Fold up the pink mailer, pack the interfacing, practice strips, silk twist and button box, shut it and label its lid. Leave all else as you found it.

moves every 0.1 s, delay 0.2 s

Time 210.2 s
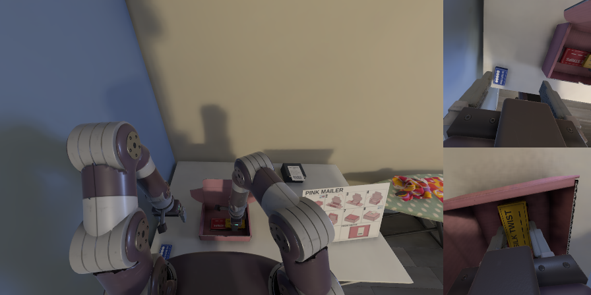C544 R514712326500600500498500400044e518586314 L443675316500600500600500498094e445550299

hold
hold
hold
hold
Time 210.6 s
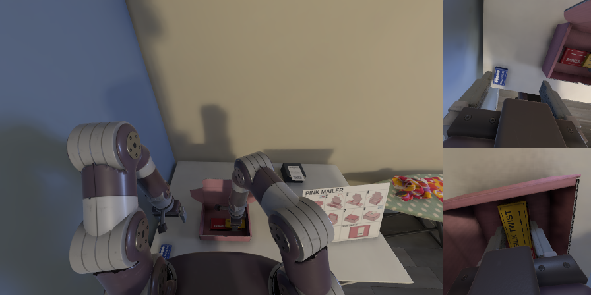C544 R514712326500600500498500400061e518586314 L443675316500600500600500498094e445550299

hold
hold
hold
R501500498
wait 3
R500486499500487500500 L490515498500502500486
R500472499500474500500 L478531497500504500500
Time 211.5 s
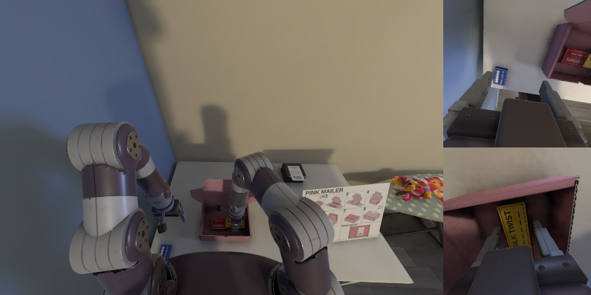C544 R514712325500600499498499400061e518586314 L443675316500600500600500498094e445550299

R500462500500469500500 L470542496500504500500
R500457500500469500500 L467546497501504500500
R500454499500468500500 L470542497501504501500
R503454498500468499533 L476533496501503501500
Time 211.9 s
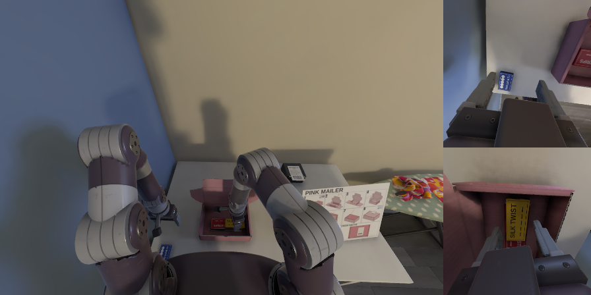C544 R514702325500600500527500404061e520577310 L436686316500600499600500493080e437559309

R511455496500468499500 L487519497
R520460494499469500500
R531471491499468500500 L501499499
R539482488499468499500
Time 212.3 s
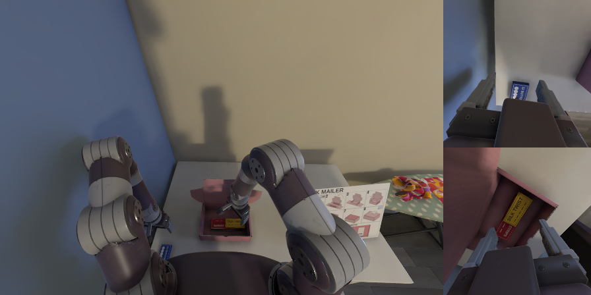C544 R516683325500600501567500426094e526561299 L426701315501600500599499489080e426573316

R544491486499468499500
R545497486500469499500
R546499486500471499500
R546499486500475498500
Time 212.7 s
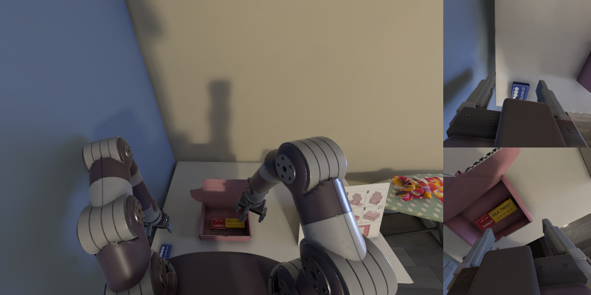C544 R530674321499600500593501463094e536554292 L426701315500600500599500489080e425573316

R543499486500485498500
R537500488
R523500492
hold
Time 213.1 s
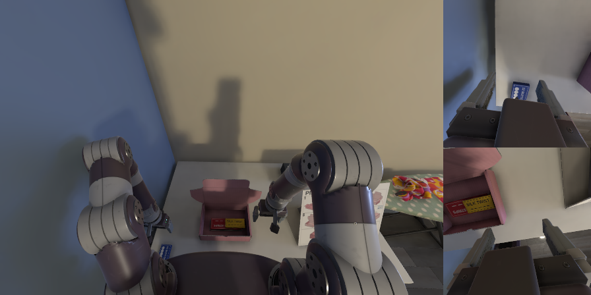C544 R548674315499600500600501497094e546552289 L426701315500600500599500489080e425573316

R502499498
hold
hold
hold
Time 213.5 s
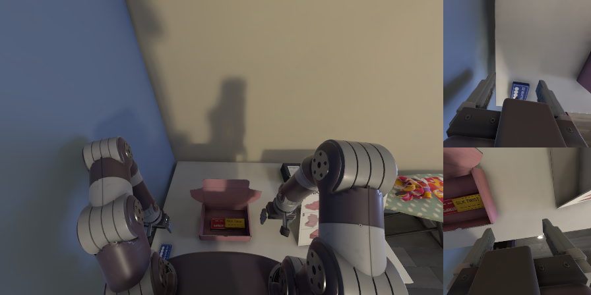C544 R553674313500600500600500497094e549552289 L426701315500600500599500489080e425573316

L501499500
L501499501
hold
hold
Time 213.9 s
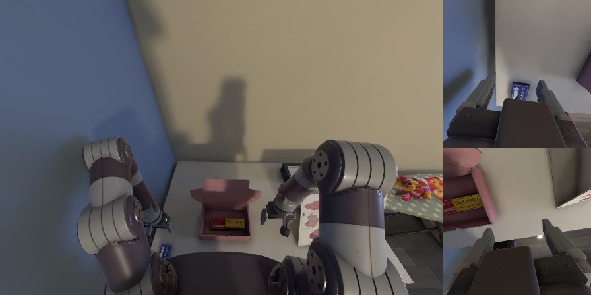C544 R554674313500600500600500497094e549552289 L426700315500600500599500489080e425573316

hold
B496499500
B484496500
B468492500
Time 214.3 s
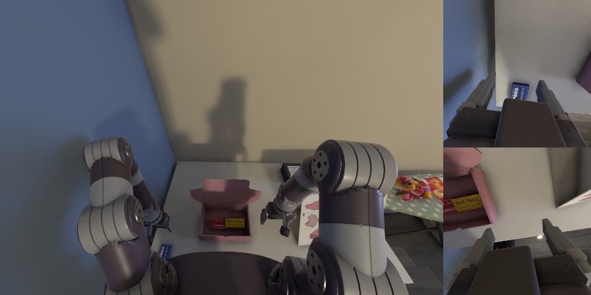C544 R554674313500600500600499497094e549552289 L426700315500600500599500489080e426573316

B457489501
B455488501
B463490500
B478494500
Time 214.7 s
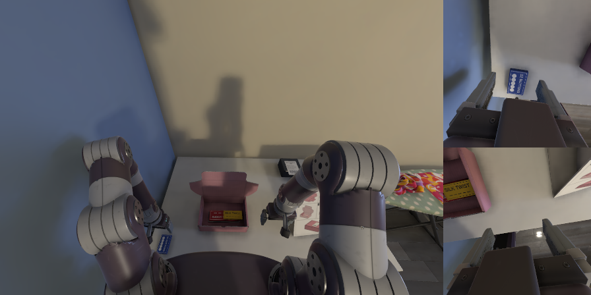C544 R554674312501600500600499497094e549552290 L426700314500600500599500489080e425573318

hold
hold
hold
hold
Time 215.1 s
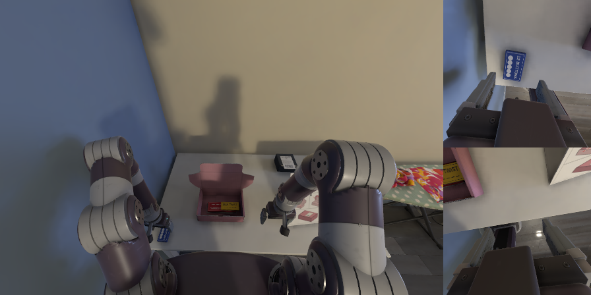C544 R553674314500600500600500497094e549552290 L426700316500600500599500489080e425573318

hold
hold
hold
hold
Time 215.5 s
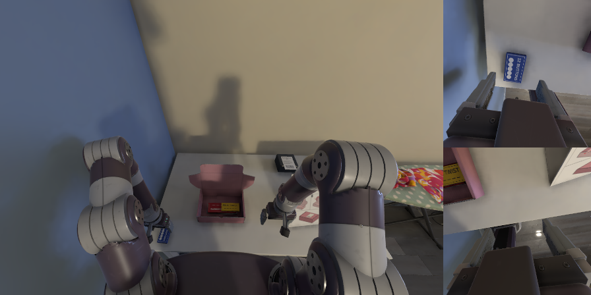C544 R553674313500600500600500497094e549552289 L426700315500600500599500489080e425573317

hold
hold
L498512497500498500500
L495526496500497500500
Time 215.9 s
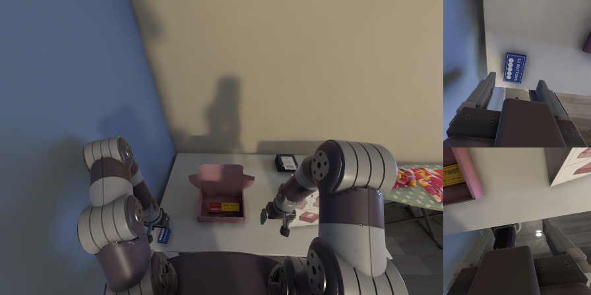C544 R554674313501600500600499497094e549552288 L426701315500600500599500489080e426573316

L495534497500497500500
L497533498500497500500
L499528499
L500521499501499501500
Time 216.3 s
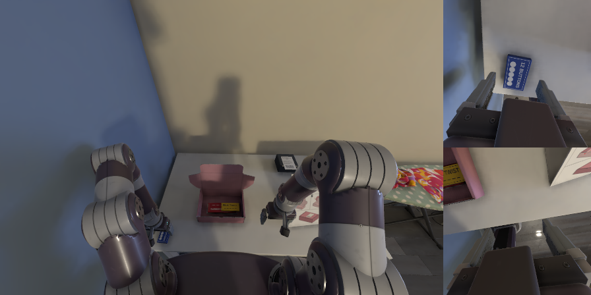C544 R554674313500600500600500497094e549552288 L425712314500600500600499493080e422582320

L500511499
hold
hold
L501499499500500500464
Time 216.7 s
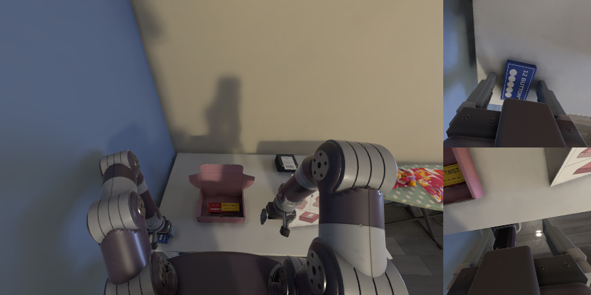C544 R554674313500600500600500497094e549552288 L424719314500600500600500494080e420592323

hold
hold
hold
L500498499
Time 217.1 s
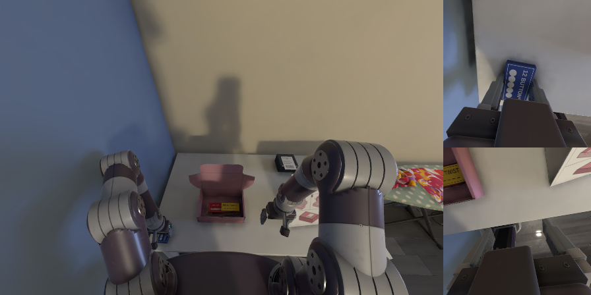C544 R554674313500600500600499497094e549552288 L424719314500600500600500494049e420592323

L500492499500500500493
L500483499500500500504
L500469499
L500458499
L501450498
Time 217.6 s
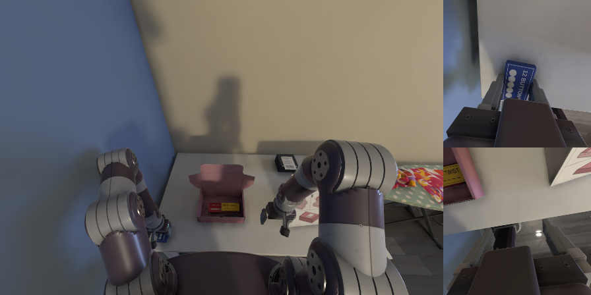C544 R554674313501600500600499497094e549552288 L424715314500600500600500494049e421589322

L501450498
L501467499
L500487499
L500498500
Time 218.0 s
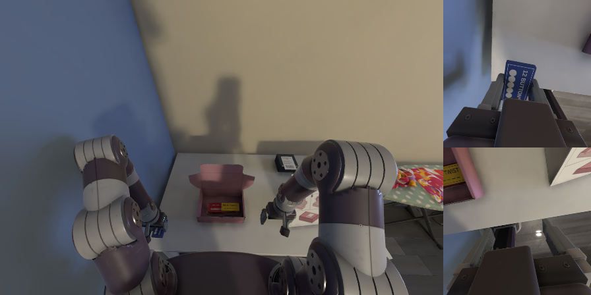C544 R554674313501600500600499497094e549552289 L424695314500600501600501494049e425569313

hold
L503500501
L517499509
L533499518
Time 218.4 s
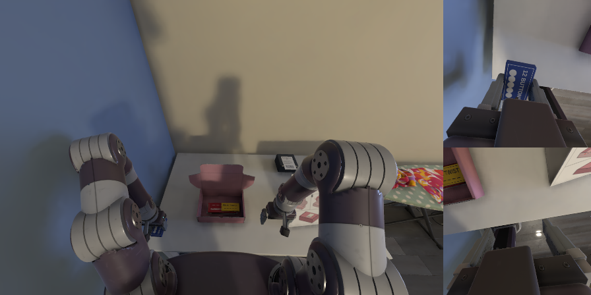C544 R554674313501600500600499497094e549552288 L425694314500600500600500494049e426566311

L546499525501499499500
L553499528
L555498530500499499500
L555498530
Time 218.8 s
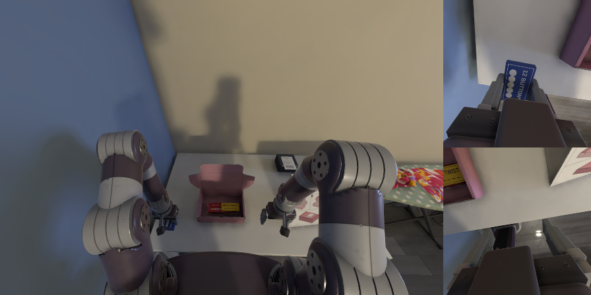C544 R554674313501600500600499497094e549552288 L439694322500600500600500495049e438567315

L555497531500499500500
L556498531
L556501529501499499500
L554506528
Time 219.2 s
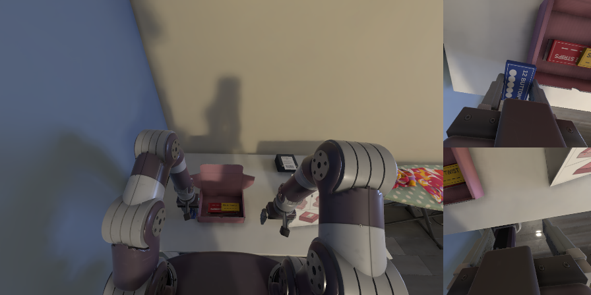C544 R553674313501600500600499497094e549552288 L461694335499600499600501496049e457568318

L544519523
L533532517
L518536510501499498500
L507532504
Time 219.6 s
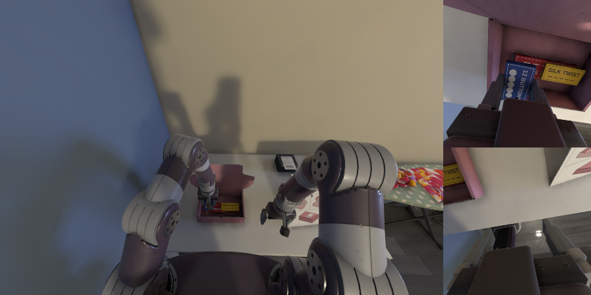C544 R553674313500600500600500497094e548552288 L481700346499600500600501497049e471575321

L500521500
L499512498
L499505499500500500500
L499502499500500500517
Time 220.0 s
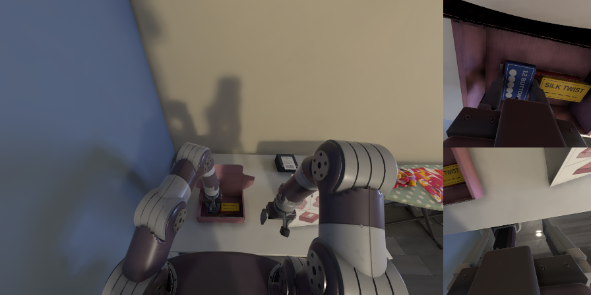C544 R553674313500600500600500497094e549552288 L484711347500600500600500498049e476587325

hold
hold
hold
hold
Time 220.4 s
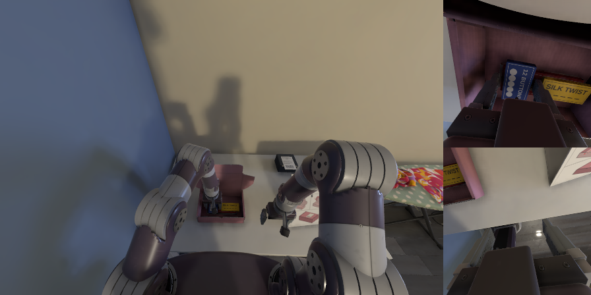C544 R553674313500600500600500497094e549552288 L484712347500600500600500498066e476589326

hold
hold
hold
L499499499
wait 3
R497500517503500503460 L499482500501500500500
R495500536505499507460 L499464500503500500500
R494500549506499509460 L500451500504500500500
R494501556506499509460 L500445499503500500500
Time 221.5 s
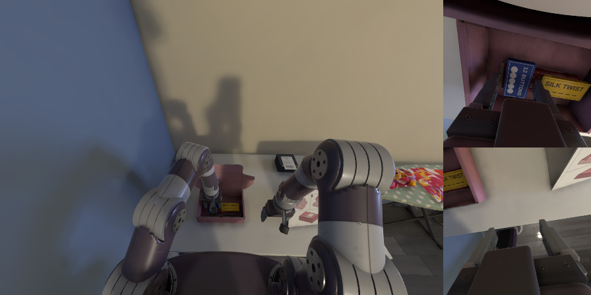C544 R553675318498600502600503497067e549552289 L484707348500600502600500498066e475586325

R493501559506499509460 L499441499503500500500
R492500560507499510484 L499441500503500500460
R492499559507499510500 L499441500503500501460
R493499556507499509500 L499441499503500501460
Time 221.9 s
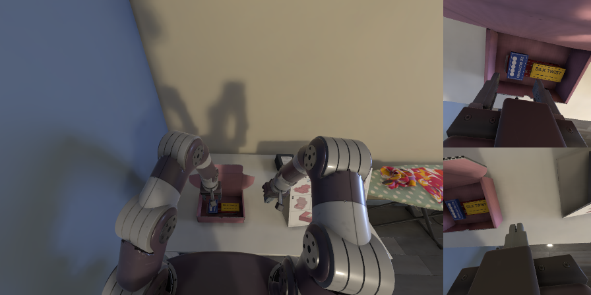C544 R550675341485598509599516500000e551559299 L484685348501600507600499498066e472568315

R494499548506499507500 L500442499503500500464
R496499539504500504500 L500442500503500500500
R497499522 L501444507502500500500
L503447516502500500500
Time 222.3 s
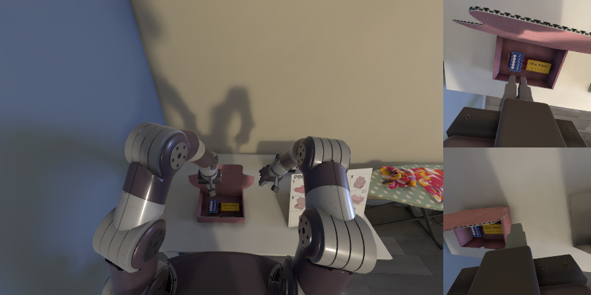C544 R548676363474595516596526503000e554567309 L484661348501599513600500498000e467552300

L507461530502500500500
L510476541503500501500
R500500500 L511489542
L509496536501500500500
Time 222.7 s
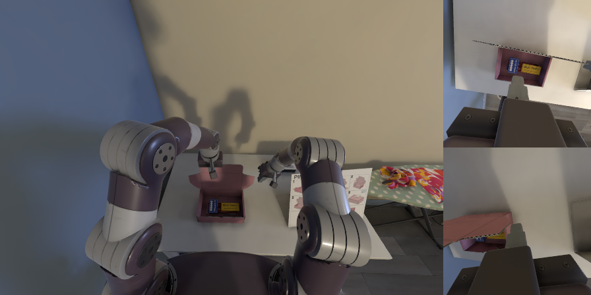C544 R548676368473595517596527502000e554569312 L486642358501599516600500498000e464546294

L505499521
hold
hold
L499498498
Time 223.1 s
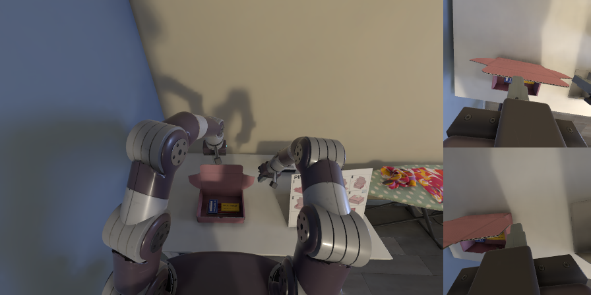C544 R548676367473595517596527502000e554569311 L489641370500599517600500498000e466552301

hold
hold
hold
R499499499
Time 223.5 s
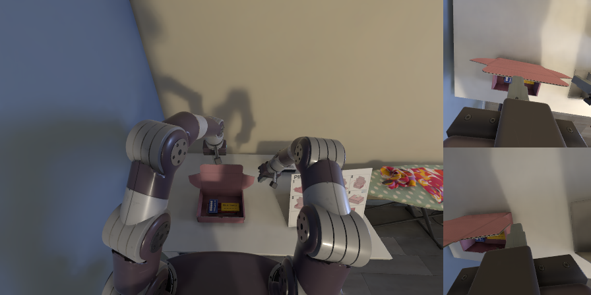C544 R548676367473595517596527502000e554569311 L490640370500598518600500498000e467552302

R499499499
hold
hold
L498507502
L497514505
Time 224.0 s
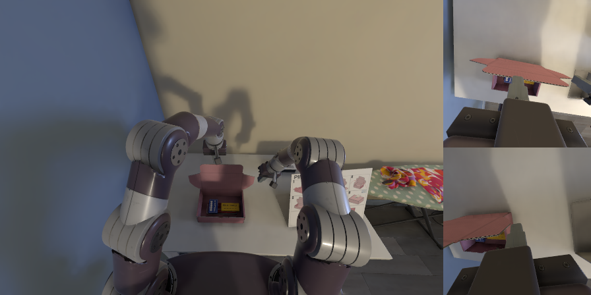C544 R548676367473595517596527502000e554570312 L490640370500598518600500498000e467552302

L498514503
L499511499
L499506491
L499503484
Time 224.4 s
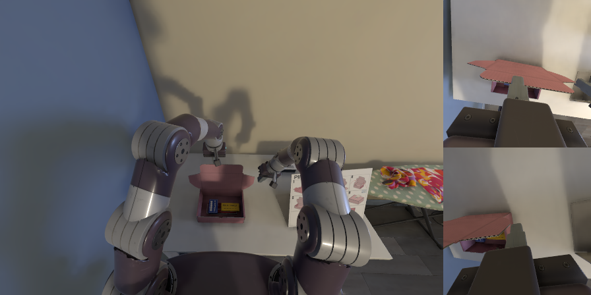C544 R548676367473595517596527502000e554570311 L489645371500598517600500498000e467554304

L499505479
L499507477499501500500
L499512475
L499518473
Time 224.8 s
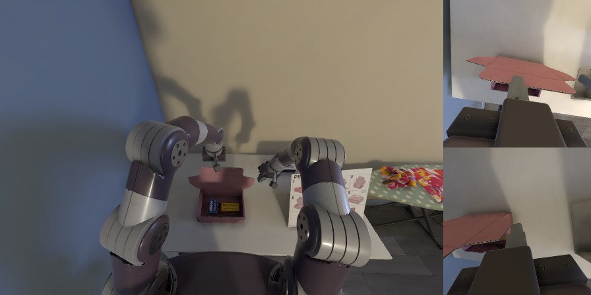C544 R548676368473595517596527502000e554570312 L489646366501598518600500498000e467552302

L499526474
L499534477
L499536484
L499533488
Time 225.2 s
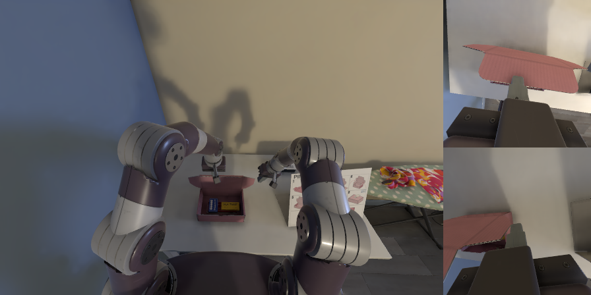C544 R548676368473595517596527502000e554570313 L489652356501598518600500497000e467549298

L499529493
L499524497
L499519501
L499513503
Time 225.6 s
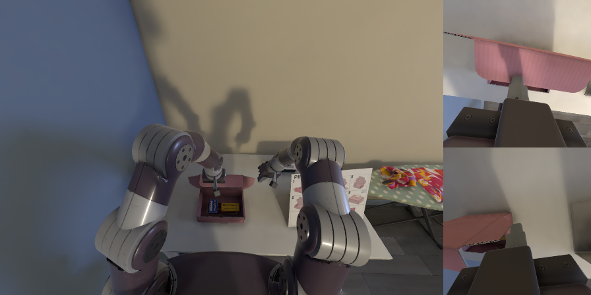C544 R548676368473595517596527502000e554570312 L488665351501599517600500497000e469553301

L499499501
L499482499
L499467501
L499458504
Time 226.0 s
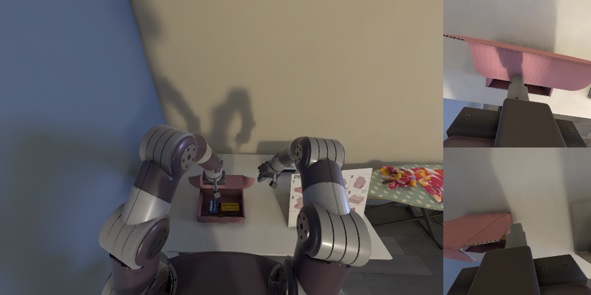C544 R548676368473595517596527502000e554570311 L488668352501599517600500497000e470556303

L496455507
L489459508
L474473509500500499500
L459488510500500497500
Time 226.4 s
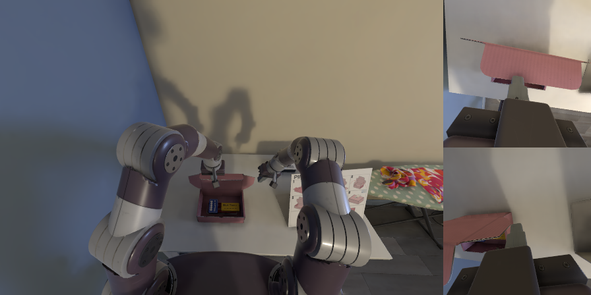C544 R548676368473595517596527502000e554570312 L487651354501598517600500497000e466549296

L450499512500500495500
L447505513500501494500
L447511513500502493500
L450516514500502493500
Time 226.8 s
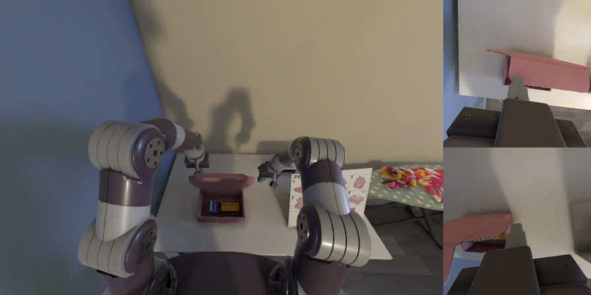C544 R548676368473595517596527502000e554570312 L471647359507598517600494497000e458547295

L457526514500501493500
L464535514500501493500
L475541513501501493500
L486543512501501493500
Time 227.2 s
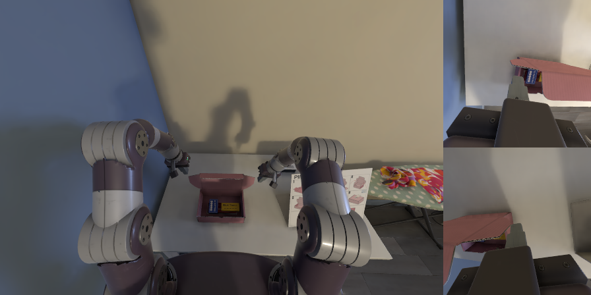C544 R548676368473595517596527502000e554570312 L452656365518597516598482494000e447552303

L493539509501501495500
L496530506501500497500
L499517503
hold
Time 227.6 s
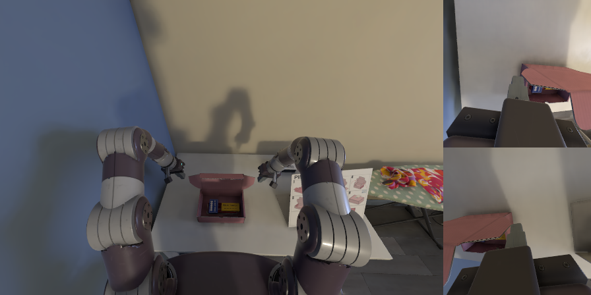C544 R548676367473595517596527502000e554569311 L446673370527595515596474493000e439564315

hold
hold
hold
hold
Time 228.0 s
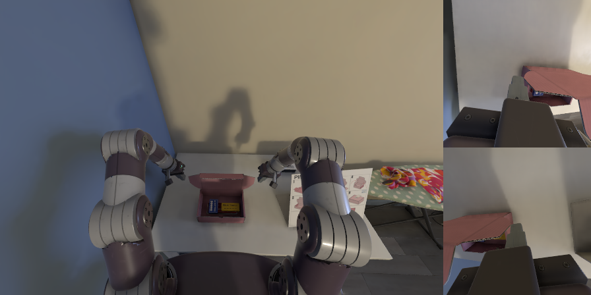C544 R548676367473595517596527502000e554569311 L446676371528595516596473493000e438567318

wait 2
R494499498 L507499497500501499500
R489499498501500501500 L514499496
R488499498 L515499497
R491499498 L511499497
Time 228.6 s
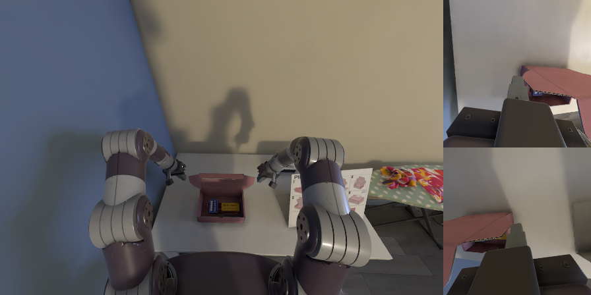C544 R546676367473595517596527503000e554569311 L448676370528595516596473493000e438567317

R495499494 L506500493
R497500488 L503500488
R496500484 L503501484
R495501483499499503500 L504502482499501497500
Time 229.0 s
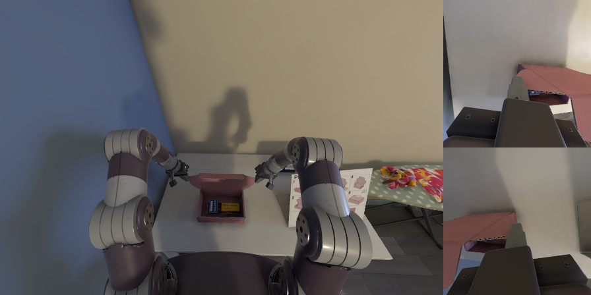C544 R544676366473595518596527502000e552569310 L451676368528595516596473492000e441566317

R494502482499499504500 L506503481499501496500
R492504480500499505500 L508504480500501495500
R489505480500499506500 L510505480500501493500
R487506480499498507500 L512506480499501492500
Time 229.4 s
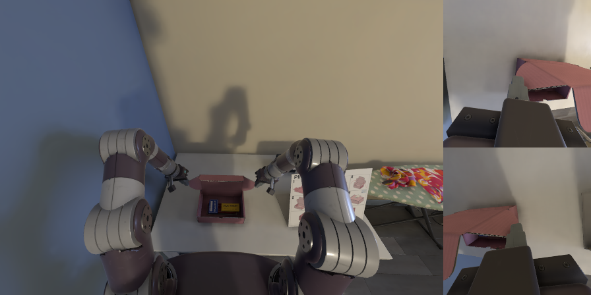C544 R542676359470594518595530503000e552567308 L452677362531594516595470492000e440565315

R484507483499498508500 L515507482499502492500
R482507485500498508500 L518507484499502493500
R480506487500499508500 L520506487500501493500
R479505489500499507500 L522505488500501493500
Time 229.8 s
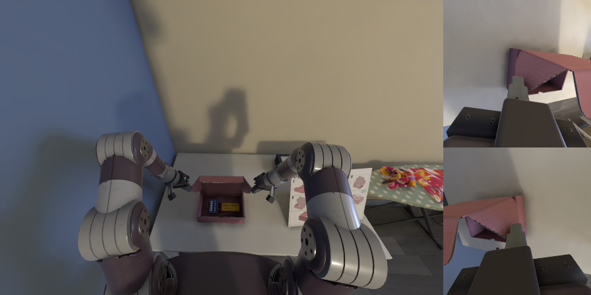C544 R537678352461590517592539505000e553568305 L457679354541590515591461490000e439565313

R478504491 L522504490500501495500
R483503494500499502500 L517503493
R502498499 L498498500
R522492507500500501500 L478492508
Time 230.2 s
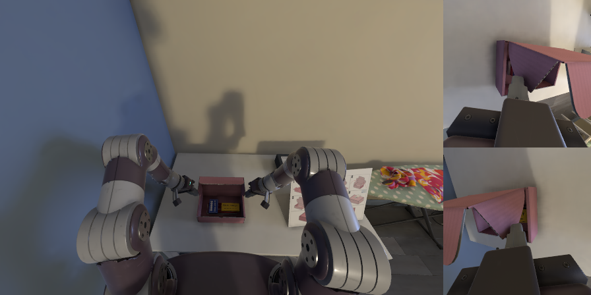C544 R528681348454587517589546506000e550570304 L466681350547587514588454489000e441567313

R532486520500502500500 L468486521500498500500
R531483532500504500500 L469484532500496500500
R517485538500505500500 L484485538500495500500
R500489536500505500500 L502489535500496500500
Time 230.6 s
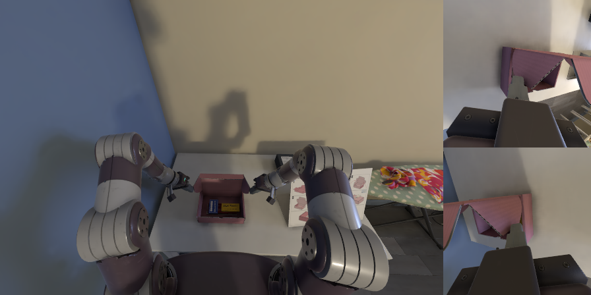C544 R537677354453587518588547505000e554570305 L457677356547587515588453491000e438567313

R486493523 L516493522500497500500
R479496509 L522496508
R480498499 L520497498
R485498494 L515498494
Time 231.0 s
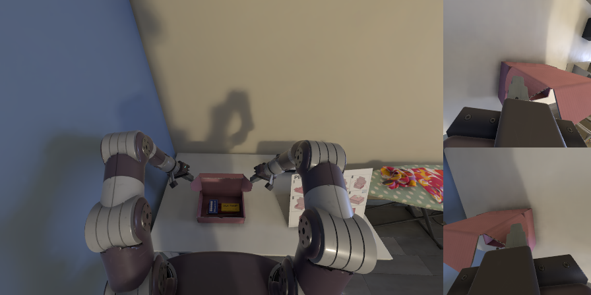C544 R536673365454587519588547500000e554571309 L459674367547587516588453496000e438568316

R487498493 L513499494
R488499493 L513500493
R492501491 L509501490
R496501488 L504501487
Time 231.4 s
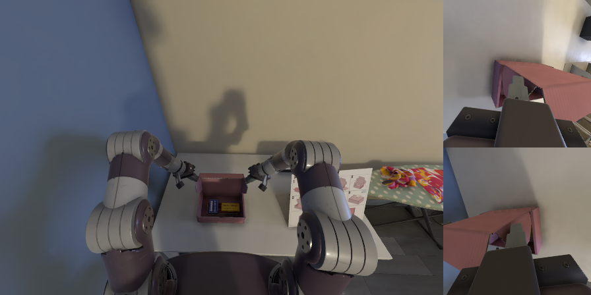C544 R529673364455587520589546500000e550570309 L465673366546587517589454496000e442567316

R499500490 L501501489
hold
R500500498
hold
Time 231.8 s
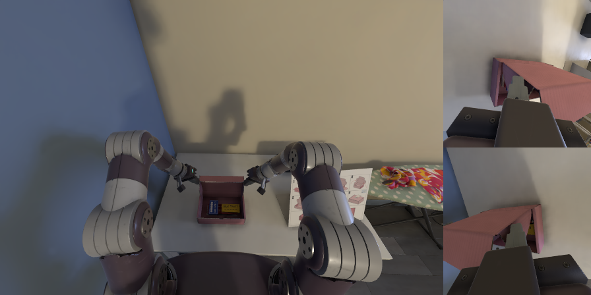C544 R528673361455587520589546500000e549569307 L466674363546587517589454496000e443566314

R499500499
R499500497 L501501497
R499504487 L501505487
R499509476 L500510476
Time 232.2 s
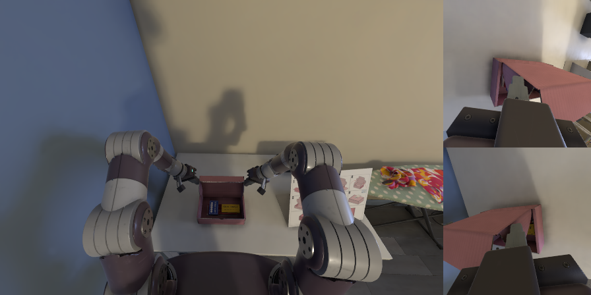C544 R528674361455587520589546500000e549569307 L466674363546587517588454496000e443566314

R499515469 L500515470
R499519469 L500519469
R499523471 L500523471
R499527474 L500527474
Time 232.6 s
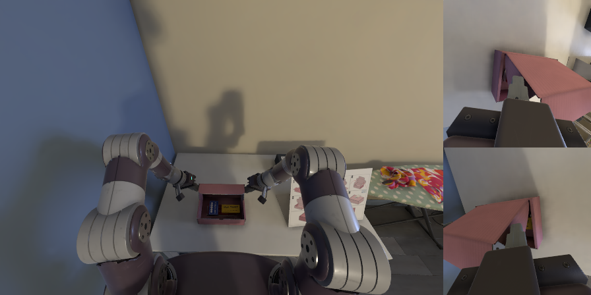C544 R528678352454587520589547500000e549569304 L466678354547587517588453496000e443566312

R499529478 L500529478
R500530482 L500529482
R500527487 L500526487
R500522491 L500523491
